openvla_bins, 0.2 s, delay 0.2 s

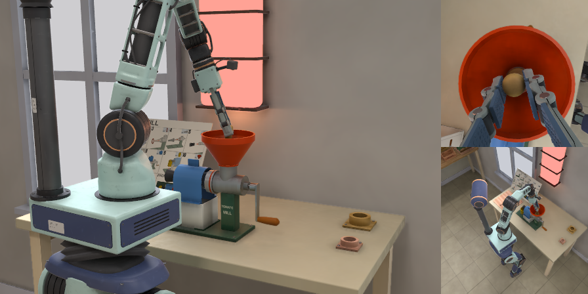R 19 -56 1588, 35 92 16, -6 19 -98, 26. Base. Camera 573, -1 -98 -20

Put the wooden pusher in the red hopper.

128 128 128 128 128 128 84 128 128 128
